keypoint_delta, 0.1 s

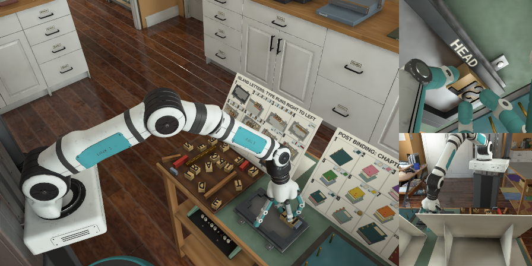R 253 1013 663, 21 95 -23, 62 -31 -72, 34, tips 0 -25 147, 108 -35 133, 15 20 146, -15 20 146, -112 -37 130. Base. Camera 1057, -3 68 73, 100 5 0

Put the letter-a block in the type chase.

R497491502498502504503499498t500499500i503499497m501501500r499502500l499500499 B500500500
